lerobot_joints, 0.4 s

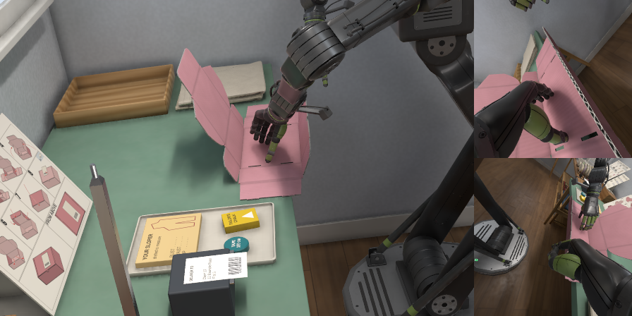R joints -4 90 -37 130 90 -35 -45, 235 -274 859, -8 -7 -99, 27 96 -9, 0, tips 33 80 94, 29 109 123, 5 39 68, -9 37 63, -22 37 57. L joints 78 32 -124 103 15 -18 30, 424 38 797, 41 -2 -91, -1 100 -2, 84, tips 15 3 124, 20 -96 125, 4 -96 125, -12 -97 122, -28 -96 107. Torso joints 470. Base. Camera 416 1632 1598, 5 -89 -46, -99 1 -14
{"right_j1.pos": -3.8, "right_j2.pos": 90.1, "right_j3.pos": -36.6, "right_j4.pos": 129.9, "right_j5.pos": 89.7, "right_j6.pos": -35.4, "right_j7.pos": -44.9, "right_grip.pos": 0, "right_thumb_x.pos": 33.3, "right_thumb_y.pos": 80.3, "right_thumb_z.pos": 94.4, "right_index_x.pos": 28.6, "right_index_y.pos": 108.6, "right_index_z.pos": 123.1, "right_middle_x.pos": 5.4, "right_middle_y.pos": 38.9, "right_middle_z.pos": 68.4, "right_ring_x.pos": -9.5, "right_ring_y.pos": 36.7, "right_ring_z.pos": 63.0, "right_little_x.pos": -21.8, "right_little_y.pos": 36.5, "right_little_z.pos": 57.0, "left_j1.pos": 77.6, "left_j2.pos": 32.2, "left_j3.pos": -124.4, "left_j4.pos": 103.3, "left_j5.pos": 14.7, "left_j6.pos": -18.3, "left_j7.pos": 29.7, "left_grip.pos": 87, "left_thumb_x.pos": 15.0, "left_thumb_y.pos": 2.6, "left_thumb_z.pos": 124.1, "left_index_x.pos": 20.5, "left_index_y.pos": -95.9, "left_index_z.pos": 125.3, "left_middle_x.pos": 4.0, "left_middle_y.pos": -96.4, "left_middle_z.pos": 125.3, "left_ring_x.pos": -12.3, "left_ring_y.pos": -96.6, "left_ring_z.pos": 121.5, "left_little_x.pos": -27.5, "left_little_y.pos": -95.6, "left_little_z.pos": 106.7, "t1.pos": 470.4, "forward.pos": 0.0, "left.pos": 0.0, "turn_left.pos": 0.0}

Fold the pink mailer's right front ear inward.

{"right_j1.pos": -1.3, "right_j2.pos": 82.0, "right_j3.pos": -35.6, "right_j4.pos": 130.6, "right_j5.pos": 72.5, "right_j6.pos": -44.0, "right_j7.pos": -26.8, "right_grip.pos": 0, "right_thumb_x.pos": 33.6, "right_thumb_y.pos": 78.0, "right_thumb_z.pos": 95.0, "right_index_x.pos": 28.8, "right_index_y.pos": 110.5, "right_index_z.pos": 121.6, "right_middle_x.pos": 5.3, "right_middle_y.pos": 40.0, "right_middle_z.pos": 64.3, "right_ring_x.pos": -9.5, "right_ring_y.pos": 37.7, "right_ring_z.pos": 58.5, "right_little_x.pos": -21.6, "right_little_y.pos": 37.5, "right_little_z.pos": 54.5, "left_j1.pos": 77.6, "left_j2.pos": 31.2, "left_j3.pos": -125.2, "left_j4.pos": 102.6, "left_j5.pos": 15.3, "left_j6.pos": -19.1, "left_j7.pos": 29.6, "left_grip.pos": 87, "left_thumb_x.pos": 15.0, "left_thumb_y.pos": 1.5, "left_thumb_z.pos": 124.9, "left_index_x.pos": 23.7, "left_index_y.pos": -95.9, "left_index_z.pos": 125.6, "left_middle_x.pos": 3.9, "left_middle_y.pos": -96.3, "left_middle_z.pos": 125.1, "left_ring_x.pos": -12.9, "left_ring_y.pos": -95.9, "left_ring_z.pos": 121.3, "left_little_x.pos": -27.8, "left_little_y.pos": -96.5, "left_little_z.pos": 106.4, "t1.pos": 470.1, "forward.pos": -0.1, "left.pos": 0.1, "turn_left.pos": 0.0}
